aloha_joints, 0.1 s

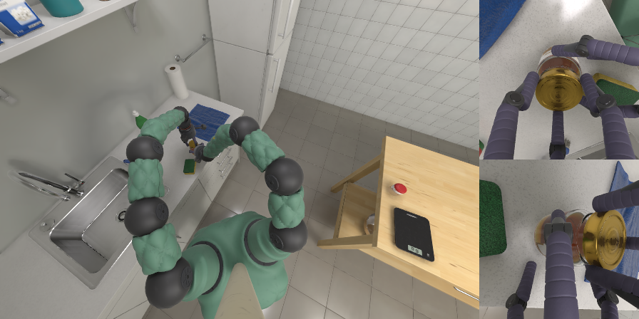R joints -13 45 38 78 -157 24 50, 654 45 45, 67 24 -70, 66 25 71, 74. L joints -10 62 9 55 -23 59 143, 679 55 98, 0 0 -100, -86 -51 0, 55. Torso joints 371. Camera 40 -22 914, 46 -17 -87, -34 -94 0
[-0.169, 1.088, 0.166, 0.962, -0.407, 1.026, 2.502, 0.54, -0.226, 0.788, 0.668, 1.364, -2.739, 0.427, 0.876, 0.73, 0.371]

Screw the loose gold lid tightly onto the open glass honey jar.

[-0.171, 1.097, 0.153, 0.971, -0.420, 1.021, 2.032, 0.38, -0.226, 0.788, 0.666, 1.364, -2.734, 0.424, 0.873, 0.57, 0.371]
